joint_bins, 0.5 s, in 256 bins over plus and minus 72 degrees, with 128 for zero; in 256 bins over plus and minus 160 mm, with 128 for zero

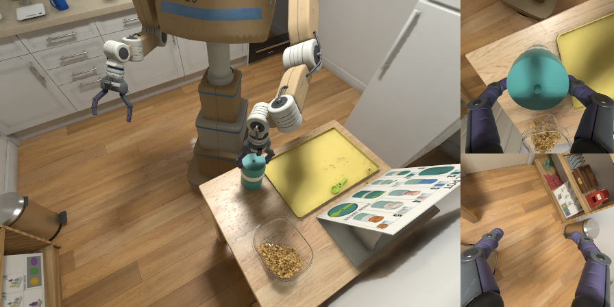R joints -14 4 -2 125 20 -71 55, 380 -340 207, 61 -13 -78, 19 -93 30, 106, tips 0 -62 146, 0 61 147. L joints 50 13 -32 45 -85 -57 33, 440 236 140, -1 -2 -100, -41 91 -1, 80, tips 0 50 146, 0 -47 146. Torso joints 652. Base. Camera 871 262 805, -56 -15 -82, -23 97 -2

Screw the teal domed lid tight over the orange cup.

128 128 128 128 128 128 128 215 128 128 128 128 128 128 118 120 162 129 130 98 104 132 128 128 128 128 128 128 128 128 128 128
